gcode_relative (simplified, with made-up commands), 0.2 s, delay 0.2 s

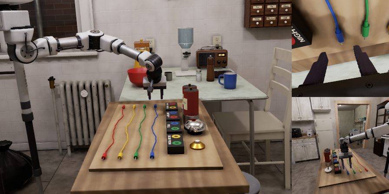R 799 231 72, -5 50 -86, -99 -11 0, 50. Camera 1022 -1301 496, -17 95 -26, 99 16 -4

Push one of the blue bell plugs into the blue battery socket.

G91 G1 X-1.0 Y0.0 Z-8.9 A0.0 B0.0 C0.0 S26.4
